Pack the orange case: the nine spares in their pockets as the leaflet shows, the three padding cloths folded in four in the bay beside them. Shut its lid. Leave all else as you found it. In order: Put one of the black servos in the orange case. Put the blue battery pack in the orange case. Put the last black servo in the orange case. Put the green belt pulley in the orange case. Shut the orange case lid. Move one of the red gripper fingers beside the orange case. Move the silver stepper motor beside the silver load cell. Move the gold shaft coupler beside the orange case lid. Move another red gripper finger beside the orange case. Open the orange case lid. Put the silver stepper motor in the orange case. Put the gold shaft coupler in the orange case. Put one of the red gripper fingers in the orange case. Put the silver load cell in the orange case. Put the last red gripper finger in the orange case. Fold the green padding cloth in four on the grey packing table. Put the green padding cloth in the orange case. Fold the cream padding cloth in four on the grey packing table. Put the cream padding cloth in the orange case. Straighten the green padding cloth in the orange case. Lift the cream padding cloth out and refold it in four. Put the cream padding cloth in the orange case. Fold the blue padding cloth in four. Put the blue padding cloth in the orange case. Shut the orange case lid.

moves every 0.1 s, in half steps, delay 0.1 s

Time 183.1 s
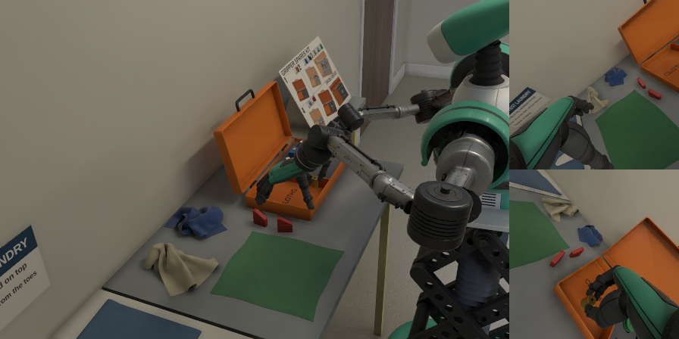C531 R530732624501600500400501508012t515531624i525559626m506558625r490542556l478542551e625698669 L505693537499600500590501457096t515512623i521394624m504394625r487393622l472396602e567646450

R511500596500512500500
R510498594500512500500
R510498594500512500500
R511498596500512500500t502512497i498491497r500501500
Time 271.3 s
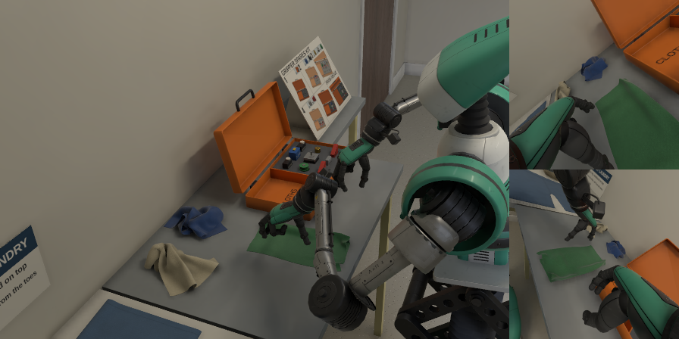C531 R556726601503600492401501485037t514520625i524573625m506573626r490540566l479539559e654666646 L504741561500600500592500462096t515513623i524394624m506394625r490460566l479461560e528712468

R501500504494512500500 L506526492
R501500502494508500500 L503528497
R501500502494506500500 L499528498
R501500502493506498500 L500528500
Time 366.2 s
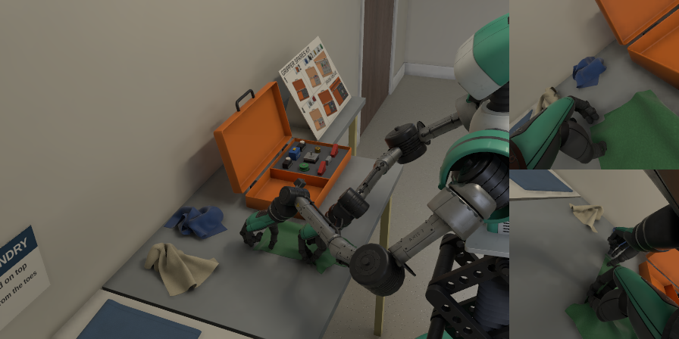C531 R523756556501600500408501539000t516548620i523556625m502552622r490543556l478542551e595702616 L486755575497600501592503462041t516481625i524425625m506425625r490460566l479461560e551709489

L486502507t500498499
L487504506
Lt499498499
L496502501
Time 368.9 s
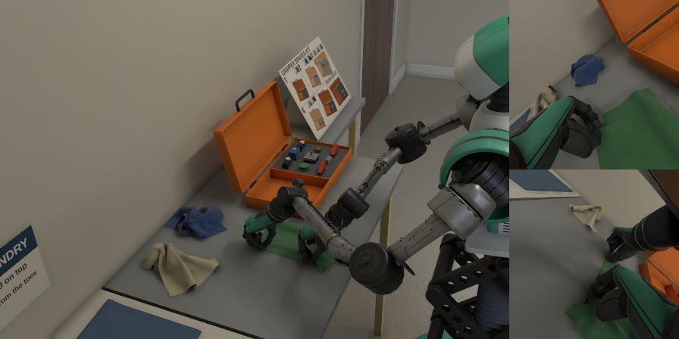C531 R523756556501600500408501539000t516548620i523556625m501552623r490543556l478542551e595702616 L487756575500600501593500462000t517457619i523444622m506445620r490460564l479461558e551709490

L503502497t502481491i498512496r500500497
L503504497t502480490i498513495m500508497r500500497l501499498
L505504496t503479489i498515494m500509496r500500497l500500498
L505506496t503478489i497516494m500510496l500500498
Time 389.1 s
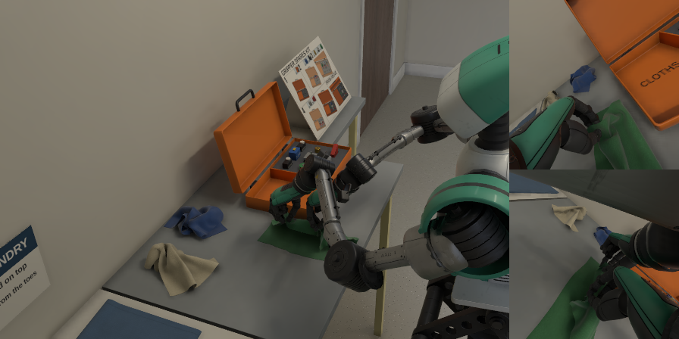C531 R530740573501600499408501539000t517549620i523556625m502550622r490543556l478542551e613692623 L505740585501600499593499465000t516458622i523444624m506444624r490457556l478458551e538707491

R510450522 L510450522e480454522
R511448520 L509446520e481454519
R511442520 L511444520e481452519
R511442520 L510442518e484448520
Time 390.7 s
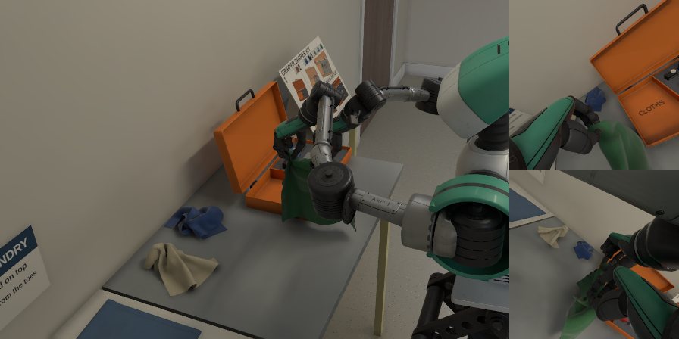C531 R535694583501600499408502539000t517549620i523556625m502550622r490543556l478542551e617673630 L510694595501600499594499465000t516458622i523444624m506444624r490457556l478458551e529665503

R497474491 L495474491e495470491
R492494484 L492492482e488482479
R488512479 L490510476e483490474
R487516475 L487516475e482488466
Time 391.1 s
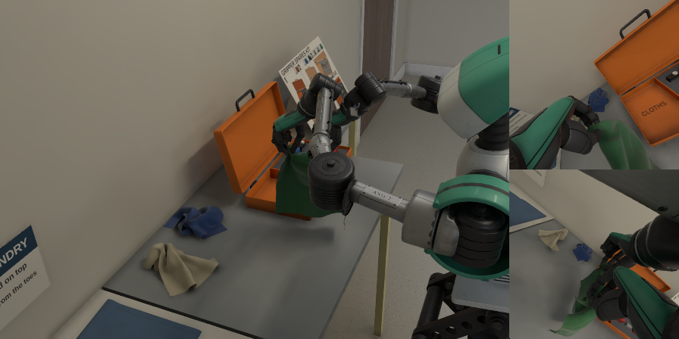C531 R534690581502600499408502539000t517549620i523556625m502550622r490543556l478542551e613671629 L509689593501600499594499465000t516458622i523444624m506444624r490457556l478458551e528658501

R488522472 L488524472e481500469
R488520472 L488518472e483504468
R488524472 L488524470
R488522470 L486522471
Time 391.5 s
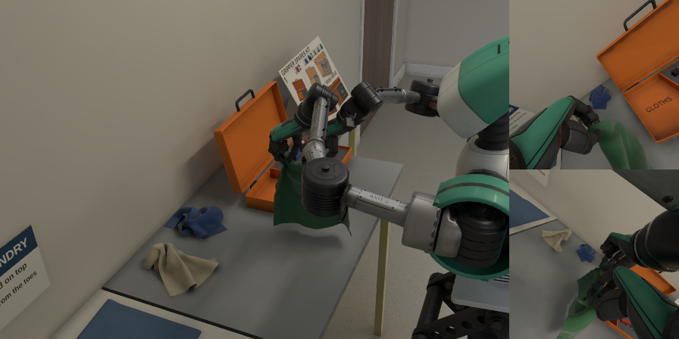C531 R531694576502600499408502539000t517549620i523556625m502550622r490543556l478542551e608672627 L507694588501600499594499465000t516458622i523444624m506444624r490457556l478458551e524657495

R487528468 L486530471
R486528471 L486528473
R491520480 L491518480
L497508491
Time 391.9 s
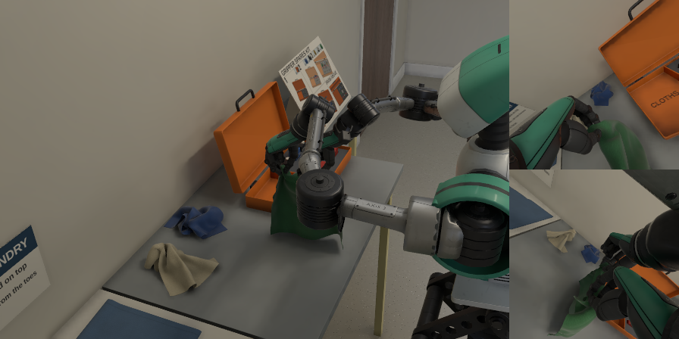C531 R529699570502600499408502539000t517549620i523556625m502550622r490543556l478542551e603675624 L504699582501600499594499465000t516458622i523444624m506444624r490457556l478458551e521660489

hold
hold
hold
R494512489 L495512487
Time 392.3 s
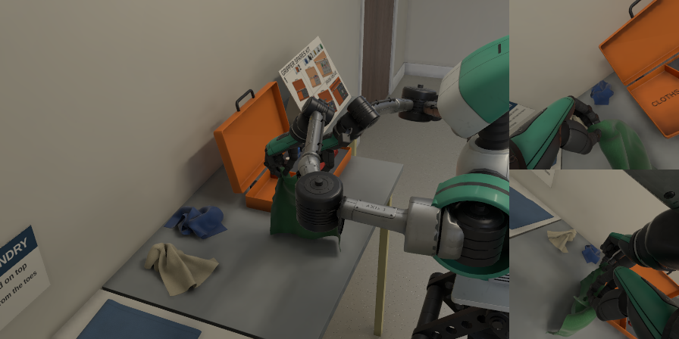C531 R529700569501600499408502539000t517549620i523556625m502550622r490543556l478542551e603675624 L504700582501600499593499465000t516458622i523444624m506444624r490457556l478458551e520661488

R488526477 L489524474
R485534467 L486532467
R485532467 L485532467
R486532467e476508485 L485534469
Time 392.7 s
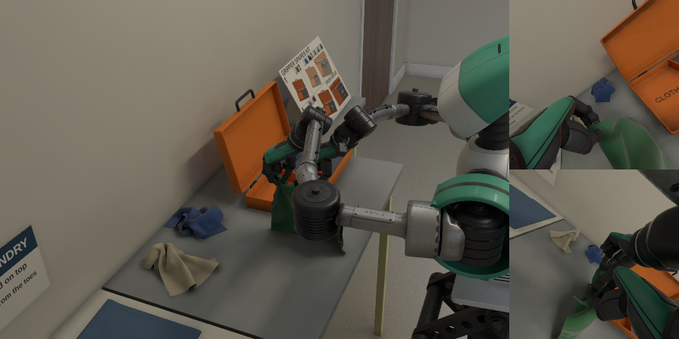C531 R526705565502600499408502539000t517549620i523556625m502550622r490543556l478542551e600677622 L502704577501600499593499465000t516458622i523444624m506444624r490457556l478458551e519663484

R487532468 L487534468
R485532469 L487534468e491512467
R485532467 L485532467e492508465
R486534467 L485532467
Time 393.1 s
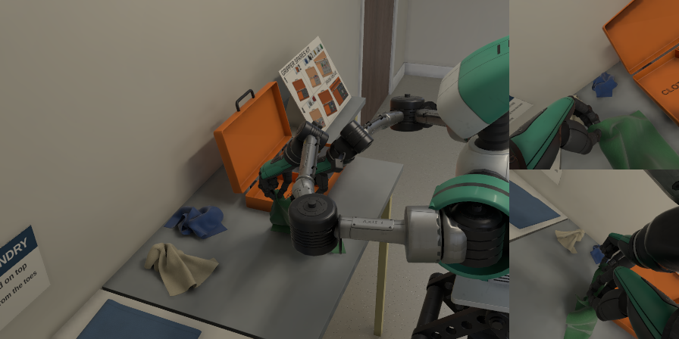C531 R523712559502600500408502539000t517549620i523556625m502550622r490543556l478542551e595679618 L499711570501600499593499464000t516458622i523444624m506444624r490457556l478458551e517667477

R486532467 L486532467
R485534469 L486534467499500498500
R485532469 L487534468
R485534467 L485532469
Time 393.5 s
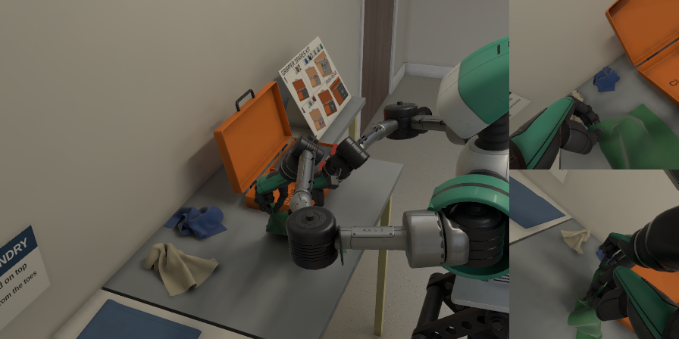C531 R520719552502600500408502539000t517549620i523556625m502550622r490543556l478542551e590683614 L496718564501600499593498464000t516458622i523444624m506444624r490457556l478458551e515670470

R486534467 L485532469
R486534467 L485532467
R485532469 L486534467
R485532467 L486534467
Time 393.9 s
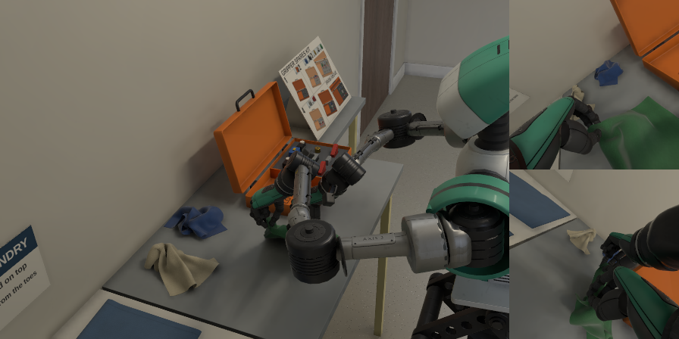C531 R517726545502600500408502539000t517549620i523556625m502550622r490543556l478542551e586686609 L493725557501600499593498464000t516458622i523444624m506444624r490457556l478458551e515673464

R486532467 L485532467
R486532467 L485532469e502506470
R485532469 L485532469e502506470
R485532469 L485532469e504508467
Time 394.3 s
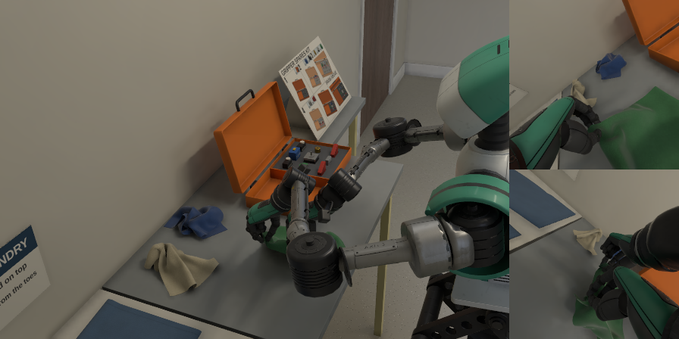C531 R514732539502600500408502539000t517549620i523556625m502550622r490543556l478542551e582689603 L490732551501600499593498464000t516458622i523444624m506444624r490457556l478458551e515675458

R487534468 L486534467e504512469
R486532467 L485532467e505510471
R485532467 L485532467e505510471
R485532467 L487532468e505508473
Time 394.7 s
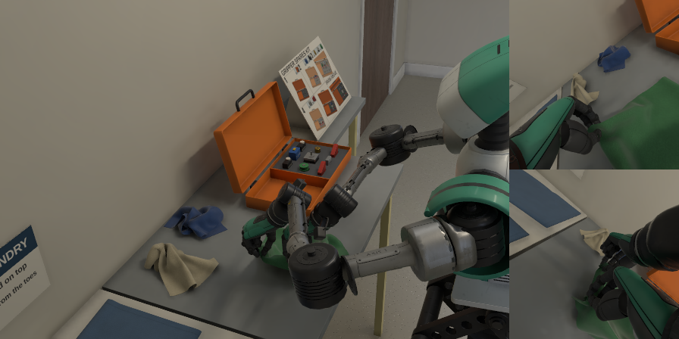C531 R511739533502600500408502539000t517549620i523556625m502550622r490543556l478542551e579692597 L486739544501600499593498464000t516458622i523444624m506444624r490457556l478458551e516677452

R487534468 L487534468
R487530468 L488530470
R488528470 L486528471
R489524474e489504474 L487524475502500499500
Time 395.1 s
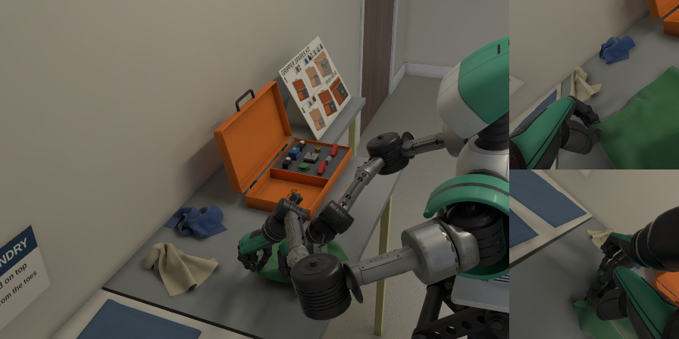C531 R508746526502600500408502539000t517550620i524557625m502549622r490543556l478542551e576695590 L484745538501600499593498464000t516458622i523444624m506444624r490457556l478458551e517679447

R488522479t502522487i496480491 L490522476
R489518480 L490520478
R490518478 L491518480
R493516479m503490495 L491518480
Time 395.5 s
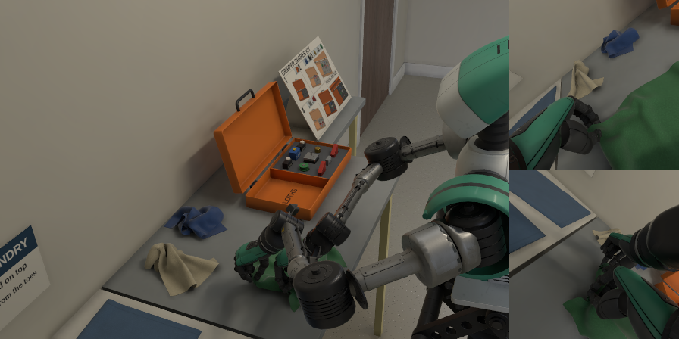C531 R506750522501600500408501539000t517553619i522559626m502549621r490543556l478542551e574696585 L481750533502600499593498464000t516458622i523444624m506444624r490457556l478458551e518681443

R494516481i497478490 L494516481
R494512487 L493512486
R495508491t502520487 L495506491
Rt502509495i495493497
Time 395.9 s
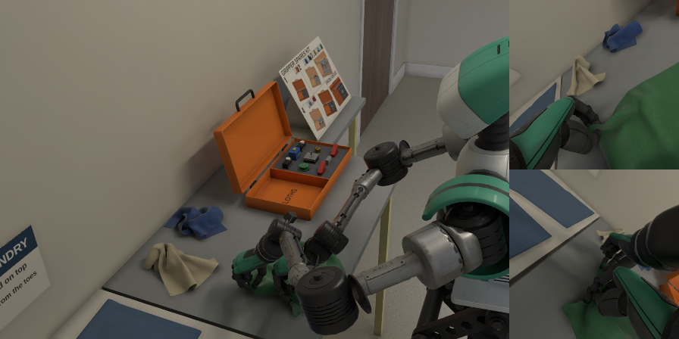C531 R504753518501600500408501539000t516566612i524544620m505540617r490543556l478542551e573697581 L480753530502600500593498464000t516458622i523444624m506444624r490457556l478458551e519682440

Rt503505498m500499500
hold
Rt504505497i497492496
Rt504505496i497490495m500497498 L500500500
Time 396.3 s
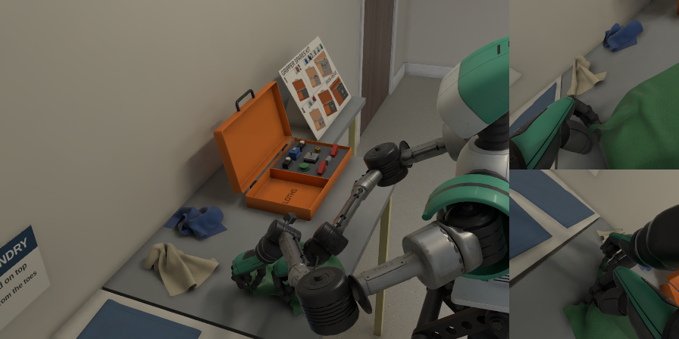C531 R504753518501600500408501539000t515567612i522546622m505540618r490543556l478542551e573697580 L479753530502600499593498464000t516458622i523444624m506444624r490457556l478458551e519682440

hold
Rt504505497m500498499
Rt503505497i497493496
Ri496494497
hold
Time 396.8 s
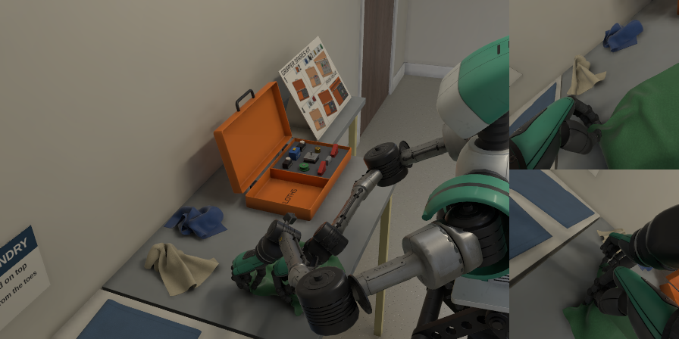C531 R504753518501600500408501539000t517567612i524544621m505540618r490543556l478542551e573697580 L479753530502600499593498464000t516458622i523444624m506444624r490457556l478458551e519682440

Ri497493497
Ri499490495
Rt505505497
hold
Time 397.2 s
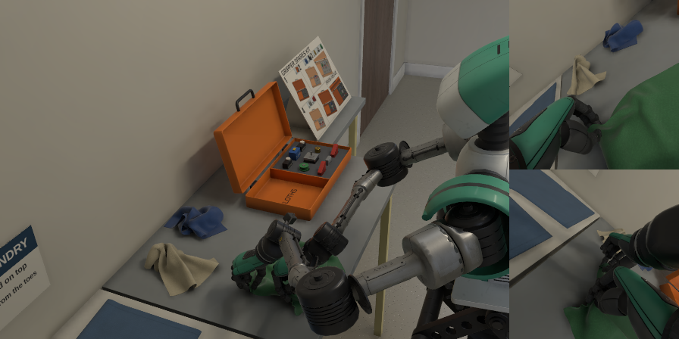C531 R504753518501600500408501539000t515568611i522545622m505539617r490543556l478542551e573697580 L479753530502600499593498464000t516458622i523444624m506444624r490457556l478458551e519682440

hold
Rt504503499i499491496m500499500
Rt503498502i500494497m500501501e491478503
Rt503494504i500496498m500503502e479454505
R499498498t503492506i501497499m500504503e474438505
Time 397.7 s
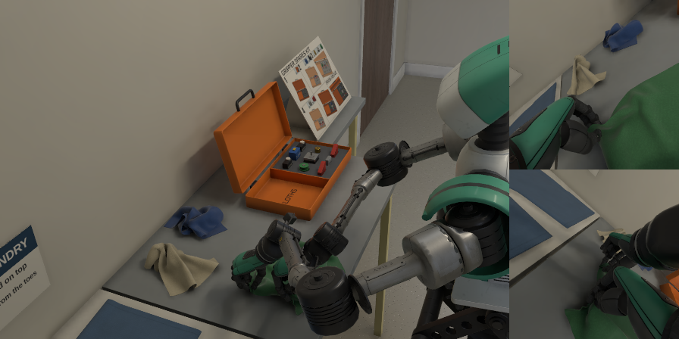C531 R504754518501600500408501539000t513568611i520546622m505540618r490543556l478542551e573696581 L479753530502600499593498464000t516458622i523444624m506444624r490457556l478458551e519682440

Rt501490506i499499500m501504503e475436500
Rt501489507m501505503e478434497
Rt501487507i499500500m500506503e484448497
R501492502500498500500t500475510i501507501m501514505r500499502l501498502
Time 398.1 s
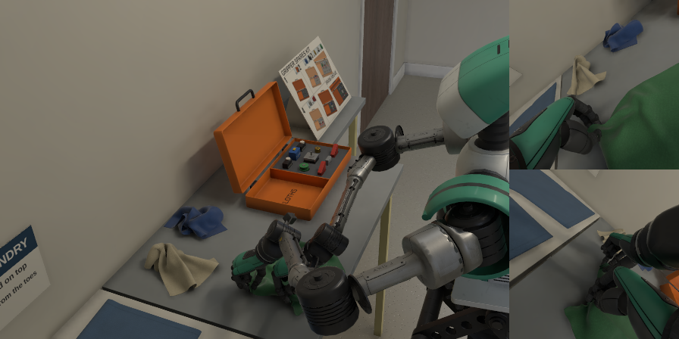C531 R504754518501600500408501539000t516568612i523547623m505541619r490543556l478542551e568684581 L479753530502600499593498464000t516458622i523444624m506444624r490457556l478458551e519682440

R503488501499496498500t500466511i501515502m501524506r500498507l500499504
R501480502500494500500t499460512i502516502m501522506r500498509l500498505
R499476503500494500500i502517503l500499504
R499472503500492500500r500500504l500500502
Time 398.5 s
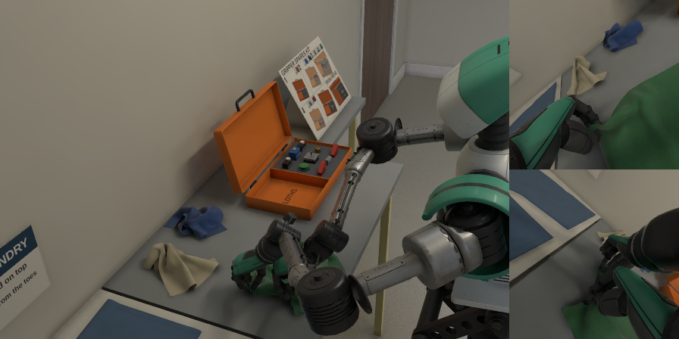C531 R504751518501600500407501537000t516567610i522548621m505540615r490541562l478540555e567679582 L479753530502600499593498464000t516458622i523444624m506444624r490457556l478458551e519682440

R500474500501488497500t499462514i502518505l501500502
R506478498501484497500i503519505e498470511
R511480494501478496500l501500502e499466515
R516486492501472496500t499461515i503519506e502474518
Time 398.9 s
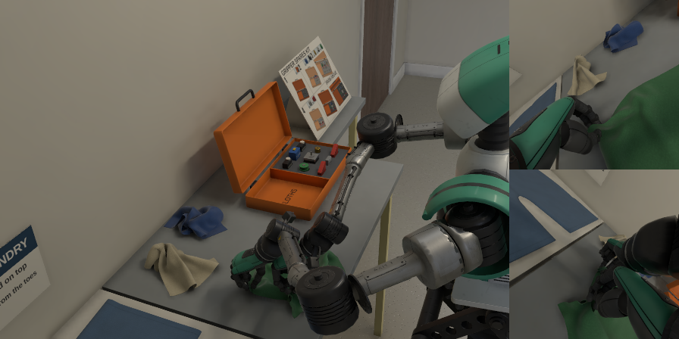C531 R505747518502600500405502530000t516566609i522547620m505540614r490541566l479539558e567676584 L479752530503600500593497464000t516458622i523444624m506444624r490457556l478458551e519681440

R520492491500468494500i503520506m501523511e507486521
R525496492501466491500m501527512e507490521
R526498491501466489500t498460516i504520505m501528512l500499501e506490519
R526500491499466492500t497459516i504521505m500525511
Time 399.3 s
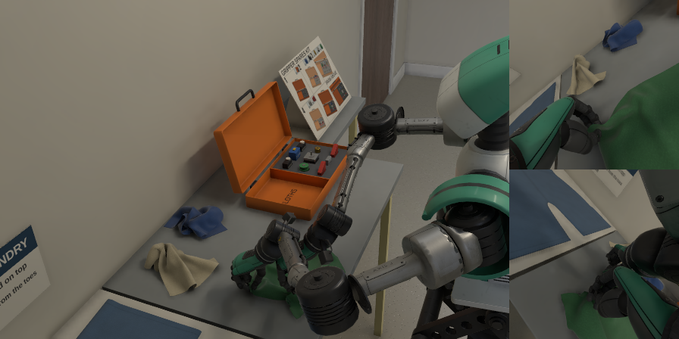C531 R508746517506600501401506510000t516566609i522548620m505540614r490541566l479540559e568672588 L479753530502600500593498464000t516458622i523444624m506444624r490457556l478458551e519682440

R525500492499466492500
R525500492499466492500t496460516i505521505m500524510 L500498500
R523502492499470492500t496459516i505520504m499524510
R517506494500478494500t495458516i505521504
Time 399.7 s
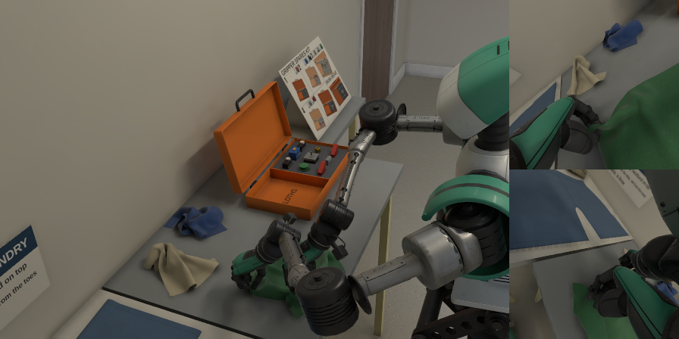C531 R514746515512599503402512486000t517566610i523549620m505541614r490540566l478539560e569671592 L479753530502600499593498464000t516458622i523444624m506444624r490457556l478458551e519682440

R513512494501486496500m500517505
R507514496499492498500t499491501i499503500
R506516498i498500501m501504501
R502518499t501500500i498499501
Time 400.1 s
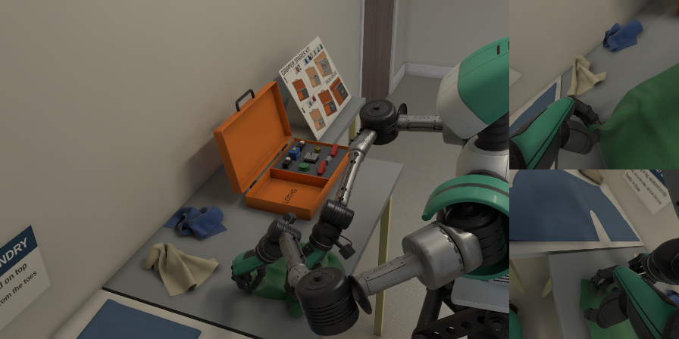C531 R517748514515599504405515474029t512525626i528570624m504568625r490540566l478539560e570672592 L479753530502600499593498464000t516458622i523444624m506444624r490457556l478458551e519682440

R502518499t501501499i498498500m501499500
R502518499t501501499i498498500
R502518499t501501499
R504518499e498502494
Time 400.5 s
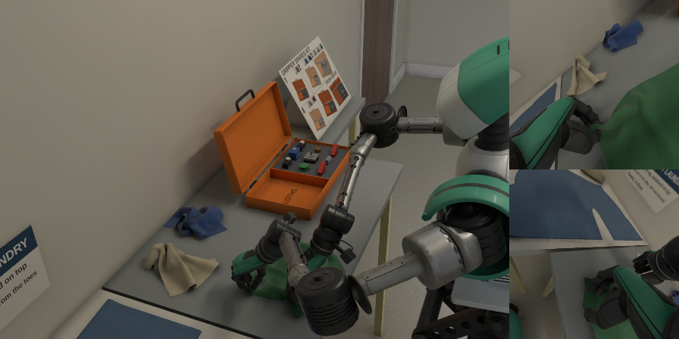C531 R517751514515599504405515474028t513525625i525568624m506568625r490540566l478539560e570674592 L479753530502600499593498464000t516458622i523444624m506444624r490457556l478458551e519682440

R502514499t501500500
R502508499t501501500i499499501m501499500
R502506499
Rt501501500
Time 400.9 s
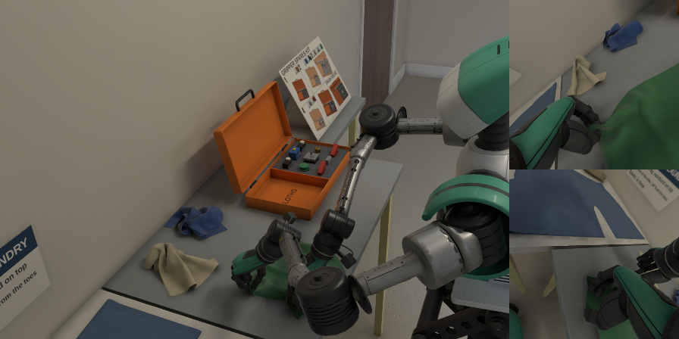C531 R517754514515599504405515474027t514526625i524568625m506568625r490540566l478539560e570675591 L479753530502600499593498464000t516458622i523444624m506444624r490457556l478458551e519682440

hold
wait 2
R501502502
hold
R500504500
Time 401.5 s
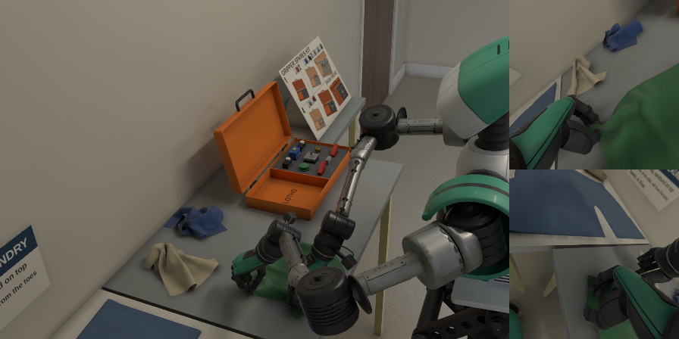C531 R518755513514599504405515474026t515526625i523567626m507567625r490540566l478539560e570675591 L479753530502600499593498464000t516458622i523444624m506444624r490457556l478458551e519682440

R504504499
R511504494
R514504493i501501500
R516502492i501502500
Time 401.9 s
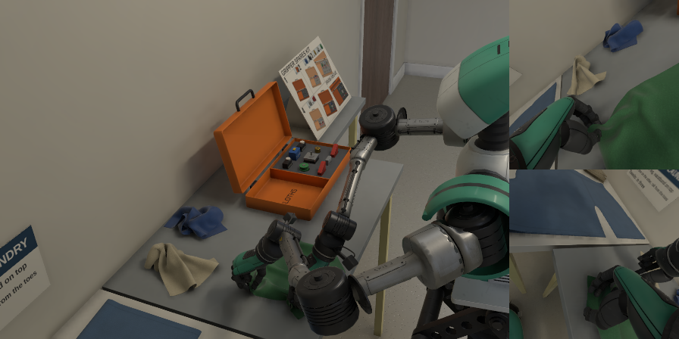C531 R518755513514599504405515474025t515526625i523566625m507567625r490540566l478539560e570675591 L480753530502600499593498464000t516458622i523444624m506444624r490457556l478458551e519682440

R516502492
R516502492
R518502490
R516502490
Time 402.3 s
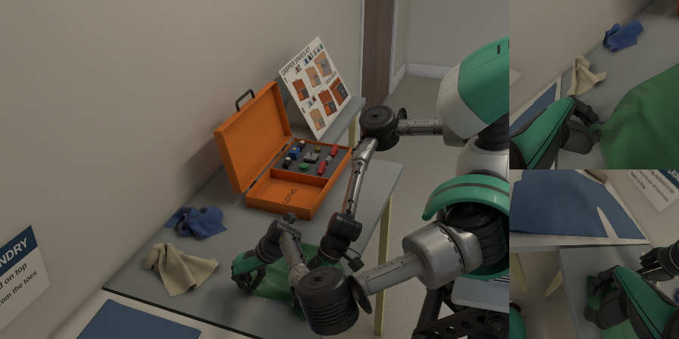C531 R521755511514599504405515474026t515526625i524567625m507567625r490540566l478539560e570676591 L480753530502600499593498464000t516458622i523444624m506444624r490457556l478458551e519682440

R516502492
R516502492
R516502492
R516502490i500501501
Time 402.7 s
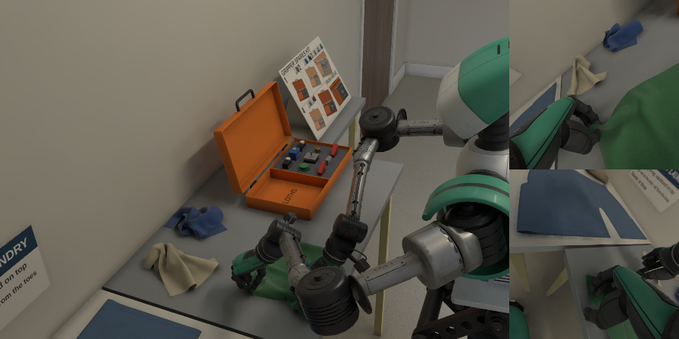C531 R524755510514599504405515474026t515526625i524567625m507567625r490540566l478539560e570676591 L480753530502600499593498464000t516458622i523444624m506444624r490457556l478458551e519682440

R514502493
hold
Ri500501500
hold
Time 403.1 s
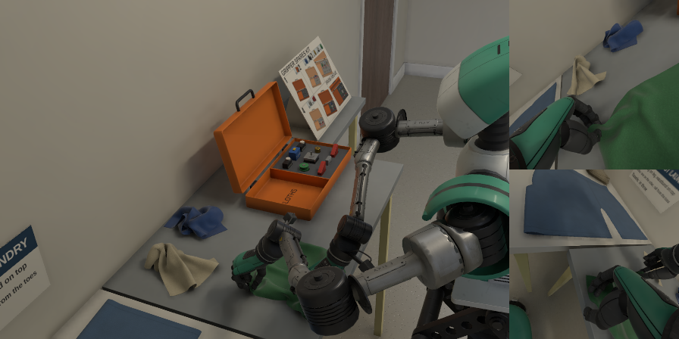C531 R526755509514599504405515474026t515526625i524568625m507567625r490540566l478539560e570677591 L480753530502600499593498464000t516458622i523444624m506444624r490457556l478458551e519682440

hold
L499496498
L498492494
L495486491
R502504499 L494480489
L492476488
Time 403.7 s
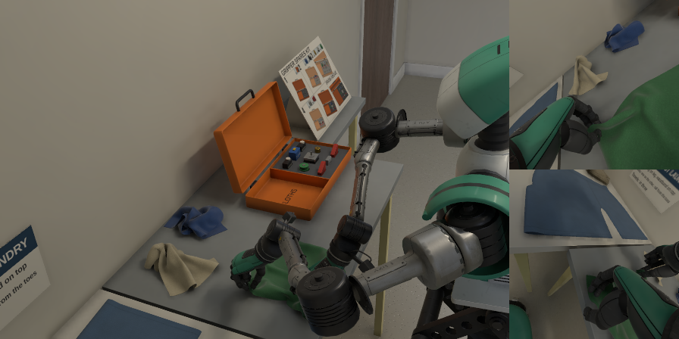C531 R526755509514599504405515474026t515526625i524568625m507567625r490540566l478539560e570677591 L479751529502600500593498464000t516458622i523444624m506444624r490457556l478458551e519681439

L491476486
L491478486
L491480486
L492486490
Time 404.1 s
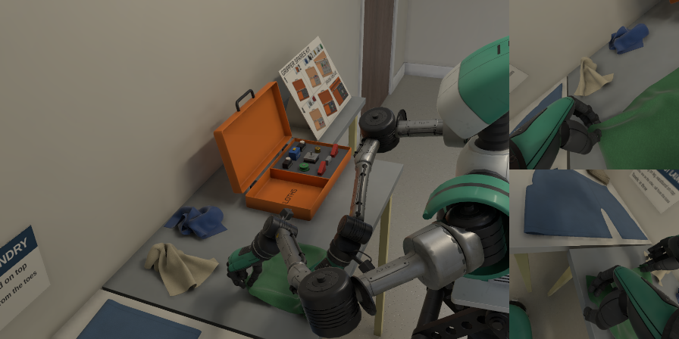C531 R526755508514599503405515474026t515526625i524567625m507567625r490540566l478539560e570677591 L477746526501600499593498464000t516458622i523444624m506444624r490457556l478458551e520679436

L491494492
L490506497
L492514501
L498520505
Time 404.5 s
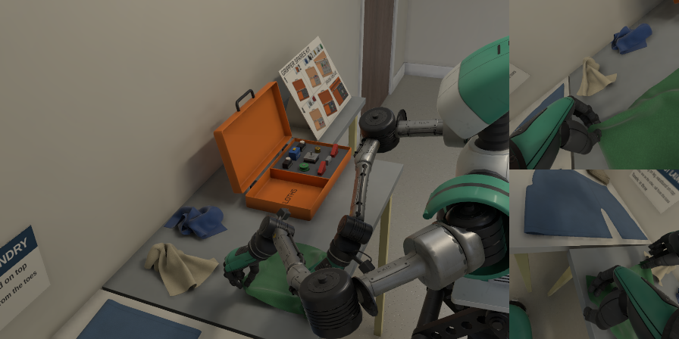C531 R526755508514599504405515474026t515526625i524567625m507567625r490540566l478539560e570677591 L475746525502600500593498464000t516458622i523444624m506444624r490457556l478458551e520678435

L501520508
L503522509
L503520509
L503518509t500501500i500498500m501497500r500501502l500501501
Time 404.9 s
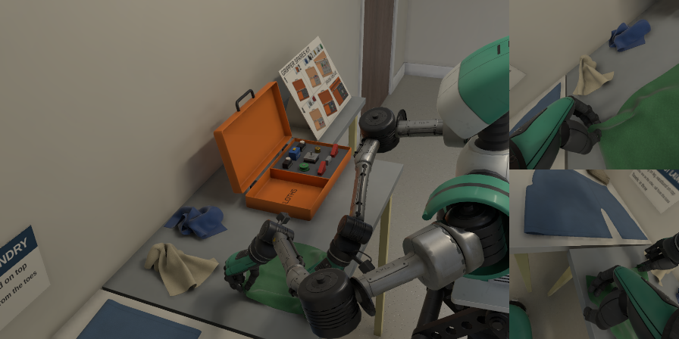C531 R526755508514599503405515474026t515526625i524567625m507567625r490540566l478539560e570677591 L475750526502600499593498464000t516458622i523444624m506444624r490457556l478458551e520680437

L501512510t499515502i500487502m501486502r500501503l501501502
L498508507t499524502i500479501m501479501r500503508l501502507
L495504504t499523502i500481501m500482501r500502507
L494502502l500501505
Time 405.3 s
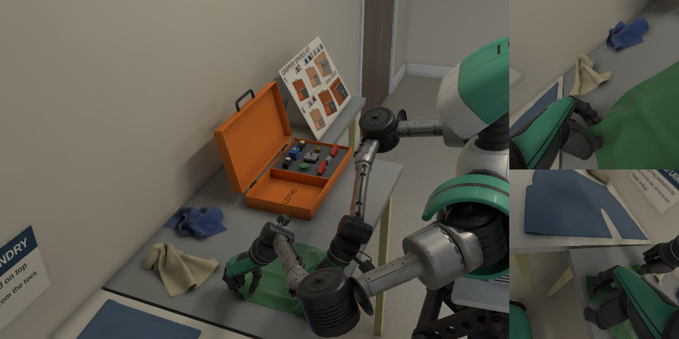C531 R526755508514599503405515474026t515526625i524567625m507567625r490540566l478539560e570677591 L475753528502600499593498464031t515474624i524429625m507428625r490459561l479460555e519682439

L495500504r500500502l500501502
L495500504r500500502l500500501
Ri500500501 L492498503l500500501
L492498503
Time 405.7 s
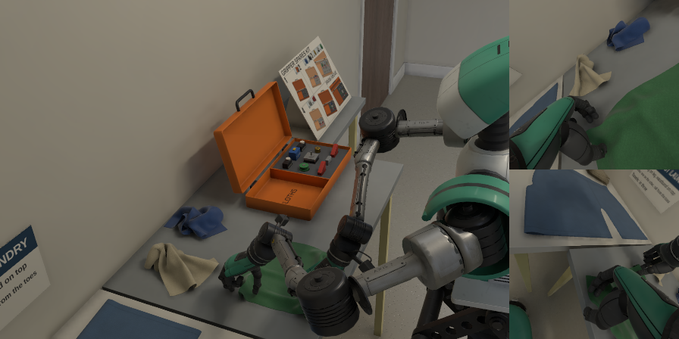C531 R526755508514599504405515474026t515526625i524567625m507567625r490540566l478539560e570677591 L474753529502600499593498464047t515484624i524422625m506422625r490460565l479461559e519682440

L492498503e496492506
L494496502
R501504502i500502500 L492488503
L492482503
